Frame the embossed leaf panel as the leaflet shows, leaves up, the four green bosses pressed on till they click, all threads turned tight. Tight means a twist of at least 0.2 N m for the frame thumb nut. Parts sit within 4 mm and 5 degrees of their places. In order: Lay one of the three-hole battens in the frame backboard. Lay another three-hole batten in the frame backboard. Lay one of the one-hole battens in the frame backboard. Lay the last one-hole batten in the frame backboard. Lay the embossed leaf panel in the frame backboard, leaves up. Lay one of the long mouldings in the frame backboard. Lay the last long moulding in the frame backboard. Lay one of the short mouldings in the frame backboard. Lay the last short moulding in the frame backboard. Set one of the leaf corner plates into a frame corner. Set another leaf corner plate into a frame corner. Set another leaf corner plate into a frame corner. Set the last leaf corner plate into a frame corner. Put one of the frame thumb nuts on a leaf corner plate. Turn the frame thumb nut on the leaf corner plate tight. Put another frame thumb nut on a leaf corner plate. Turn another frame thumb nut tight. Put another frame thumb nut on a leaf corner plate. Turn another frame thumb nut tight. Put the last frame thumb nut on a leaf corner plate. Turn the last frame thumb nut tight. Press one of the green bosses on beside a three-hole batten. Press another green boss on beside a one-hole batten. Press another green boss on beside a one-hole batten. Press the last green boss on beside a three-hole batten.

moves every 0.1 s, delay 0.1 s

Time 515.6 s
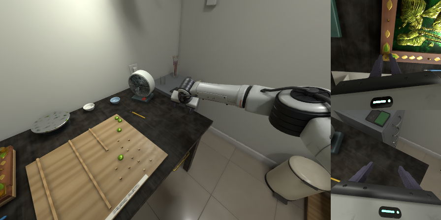C540 R526612385507585552593514466096e569537294 L292619216500600500553500585024e367547207

L500500500500504500500
L500500500500522500500
L500500500500541500500
L500500500500550500500
L500500500500551500500
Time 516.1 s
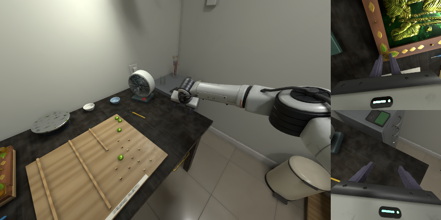C540 R526612385507585552593514466096e569537294 L292619216500600500583500555024e367547207

L500500500500551500500
L500500500500551500500
L500500500500551500500
L500500500500551500500
L500500500500551500500
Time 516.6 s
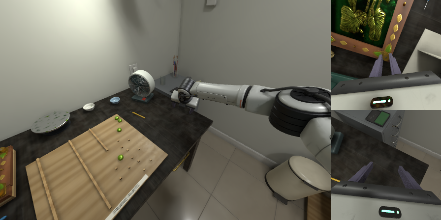C540 R526612385507585552593514466096e569537294 L292619216500600500592500461024e367547207

L500500500500551500500
L500500500500551500500e501496499
L500500500500551500500
L500500500500551500500
L500500500500551500500
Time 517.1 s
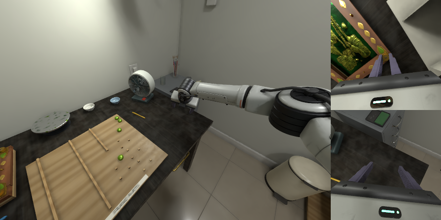C540 R526612385507585552593514466096e569537294 L292619216500600500509500400024e367546207

L500500500500551500500
L500500500500552500500
L500500500500552500500
L500500500500551500500
L500500500500551500500
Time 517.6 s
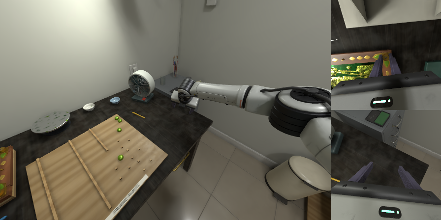C540 R526612385507585552593514466096e569537294 L292619216500600500422500438024e367546207

L500500500500551500500
L500500500500551500500
L500500500500551500500
L500500500500551500500
L500500500500551500500e500495499
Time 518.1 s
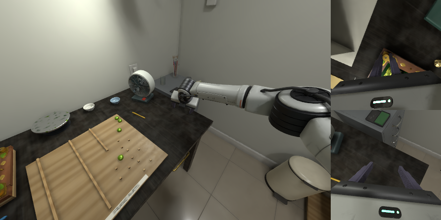C540 R526612385507585552593514466096e569537294 L292619216500600500405500531024e367546207

L500500500500551500500
L500500500500551500500
L500500500500551500500
L500500500500548500500
L500500500500529500500
